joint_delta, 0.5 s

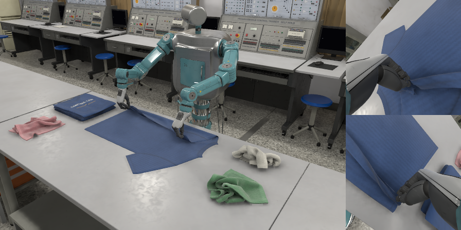R joints 53 22 -32 76 36 -101 23, 538 -233 840, -51 0 -86, 86 1 -51, 0, tips 15 36 125, 22 49 125, 8 52 126. L joints 86 29 -92 51 76 -57 27, 654 272 847, -26 0 -97, -97 -1 26, 0, tips 15 -36 125, 21 -48 125, 4 -47 125. Torso joints 288. Base. Camera 1764 1056 1598, -72 -54 -42, -60 80 0

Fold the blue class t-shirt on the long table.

R512488493455497511487500t504539481i496476487m497488493 L477455512408513522449500t505464481i496524487m502512493 B500500500
